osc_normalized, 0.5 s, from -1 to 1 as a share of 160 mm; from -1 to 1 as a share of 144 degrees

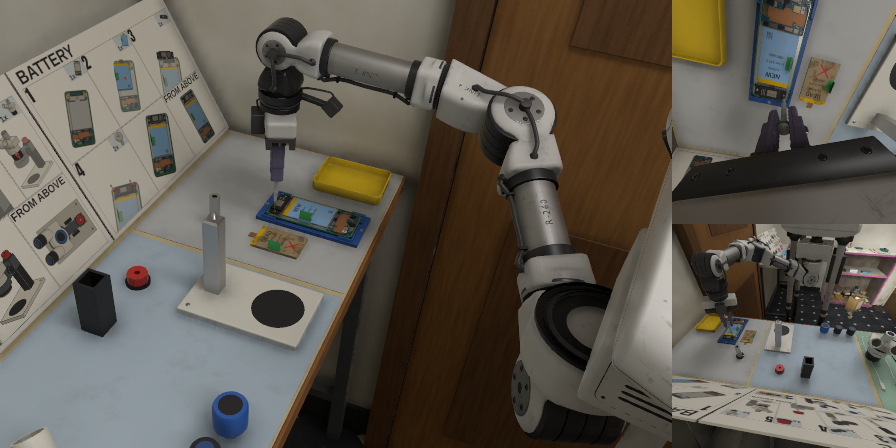R 784 -230 964, 0 0 -100, -60 80 0, 14. Base. Camera 281 561 1577, 34 -72 -61, -86 -50 10

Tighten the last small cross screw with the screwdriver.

[0.000, -0.002, 0.043, 0.001, -0.001, 0.204, 1.00, 0.000, 0.000, 0.000]
